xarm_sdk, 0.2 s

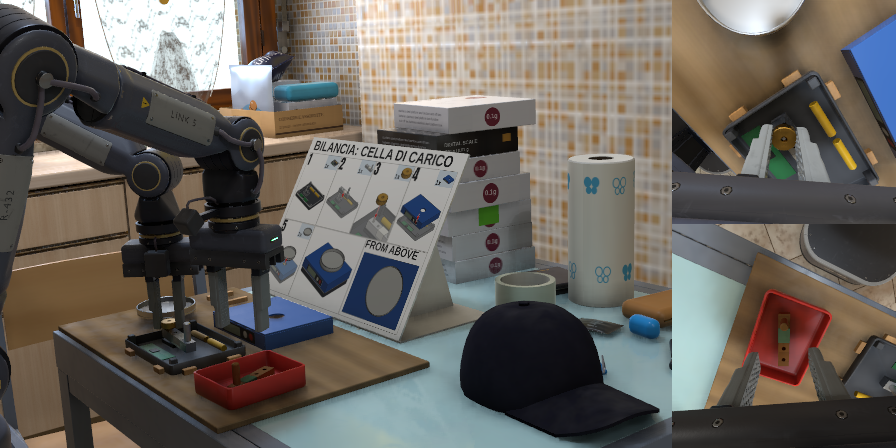R 423 -202 108, 0 0 -100, -48 88 0, 48. L 434 45 49, 0 0 -100, 78 -63 0, 22. Base. Camera -140 -1242 465, 56 81 -20, 82 -58 -5
right.set_servo_cartesian([423.4, -202.0, 107.9, -179.9, 0.1, -151.4])
right.set_gripper_position(369)
left.set_servo_cartesian([434.2, 44.7, 49.4, 179.9, -0.1, 51.2])
left.set_gripper_position(171)
base.move(0.0, 0.0, 0.0)

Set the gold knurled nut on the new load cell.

right.set_servo_cartesian([423.6, -201.9, 107.8, -179.9, 0.1, -151.4])
left.set_servo_cartesian([434.7, 45.1, 48.8, 179.9, 0.0, 23.7])
left.set_gripper_position(1)
base.move(0.1, 0.0, 0.0)
